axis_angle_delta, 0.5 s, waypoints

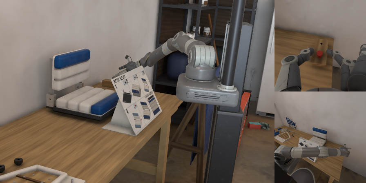R 620 -664 85, 85 -4 -53, -5 -100 0, 40, tips 0 -32 176, 30 124 157, 0 31 178, -30 120 161. Base. Camera 137 1715 679, 13 -95 -28, -99 -15 7

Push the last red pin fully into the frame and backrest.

position: 0.1 0.1 -1.8; rotation: 0.60 -0.50 -0.62 0.1; gripper: 3.9; thumb: 0.0 -0.1 0.1; index: 0.0 0.0 0.0; middle: 0.0 -0.1 0.0; ring: 0.0 0.3 -0.3
